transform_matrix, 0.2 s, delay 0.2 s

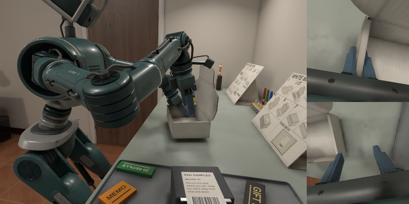R 461 -180 984, 26 16 -95, 6 -99 -15, 60. L 528 139 850, 60 1 -80, -1 -100 -2, 9. Base. Camera 320 -783 1165, 4 96 -27, 100 -4 1
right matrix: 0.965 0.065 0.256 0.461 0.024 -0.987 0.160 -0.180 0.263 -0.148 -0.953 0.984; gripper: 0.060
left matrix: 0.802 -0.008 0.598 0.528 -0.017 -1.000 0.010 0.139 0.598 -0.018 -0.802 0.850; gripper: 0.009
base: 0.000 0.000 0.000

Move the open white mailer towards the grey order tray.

right matrix: 0.914 0.354 0.197 0.490 0.324 -0.931 0.170 -0.254 0.244 -0.091 -0.966 0.967; gripper: 0.062
left matrix: 0.800 -0.003 0.600 0.548 -0.013 -1.000 0.012 0.113 0.600 -0.017 -0.800 0.832; gripper: 0.000
